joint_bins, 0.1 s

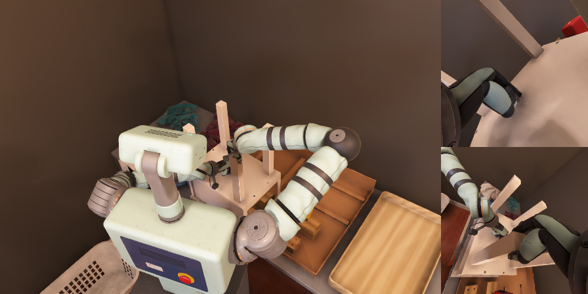R joints 110 57 -94 127 86 -54 79, 376 -21 473, 0 3 -100, 75 67 2, 27, tips 0 20 102, 18 55 105, 5 65 105. L joints 38 36 -58 98 16 -44 66, 510 46 243, 37 -22 -90, -78 46 -43, 0, tips 17 -37 68, 14 -42 105, 5 -36 63. Torso joints 420. Base. Camera -427 -367 1373, 65 32 -69, 36 -93 -9

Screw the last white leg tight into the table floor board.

128 128 128 128 128 128 128 42 119 109 139 128 140 134 128 137 132 128 128 128 128 128 128 128 0 128 128 128 128 128 128 128 128 128 128 128 128 128
